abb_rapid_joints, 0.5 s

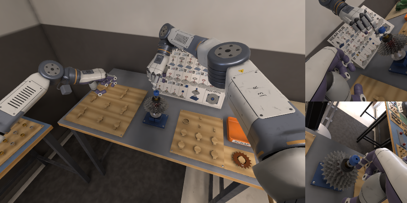R joints 96 18 -110 30 140 -105 -118, 637 -213 191, 0 -1 -100, -65 76 -1, 45, tips 15 4 124, 15 86 125, 7 43 74, -10 41 66, -21 40 59. L joints 70 26 -61 70 108 -55 -48, 660 14 197, 10 -40 -91, -23 88 -41, 16, tips 17 -25 106, 17 -69 108, 6 -43 74, -10 -40 66, -21 -39 60. Torso joints 701. Base. Head -17 43. Camera 130 -24 592, 70 -21 -69, -29 -96 0
T_ROB_R: MoveAbsJ [95.8,18.5,-109.6,29.5,139.9,-104.9,-118.1], vmax, fine, tool0;
T_ROB_R: g_MoveTo 45.4;
T_ROB_R: Set_thumb [15.4,4.5,124.3];
T_ROB_R: Set_index [14.6,86.4,125.0];
T_ROB_R: Set_middle [6.6,43.2,73.9];
T_ROB_R: Set_ring [-9.9,40.5,66.0];
T_ROB_R: Set_little [-21.0,39.6,59.1];
T_ROB_L: MoveAbsJ [70.0,26.5,-61.3,70.2,108.2,-54.7,-48.3], vmax, fine, tool0;
T_ROB_L: g_MoveTo 15.7;
T_ROB_L: Set_thumb [16.8,-25.3,105.9];
T_ROB_L: Set_index [17.1,-68.7,107.5];
T_ROB_L: Set_middle [6.3,-43.1,74.1];
T_ROB_L: Set_ring [-9.6,-40.2,66.3];
T_ROB_L: Set_little [-21.1,-38.7,59.5];
Set_torso [701.3];
Set_base [0.0,0.0,0.0];
Set_head [-17.1,43.3];

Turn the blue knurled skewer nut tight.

T_ROB_R: MoveAbsJ [101.0,37.2,-110.9,59.0,141.7,-85.0,-95.8], vmax, fine, tool0;
T_ROB_R: g_MoveTo 46.8;
T_ROB_R: Set_thumb [15.4,4.1,124.2];
T_ROB_R: Set_index [17.3,90.4,126.0];
T_ROB_R: Set_middle [6.6,43.6,73.6];
T_ROB_R: Set_ring [-9.9,40.6,65.7];
T_ROB_R: Set_little [-21.5,39.6,58.5];
T_ROB_L: MoveAbsJ [70.0,26.5,-61.2,69.9,108.4,-54.8,-48.6], vmax, fine, tool0;
T_ROB_L: Set_thumb [16.7,-25.1,105.9];
T_ROB_L: Set_index [17.0,-68.8,107.5];
T_ROB_L: Set_middle [6.3,-43.5,73.6];
T_ROB_L: Set_ring [-9.7,-40.0,65.6];
T_ROB_L: Set_little [-20.8,-38.6,59.4];
Set_head [-16.9,43.3];
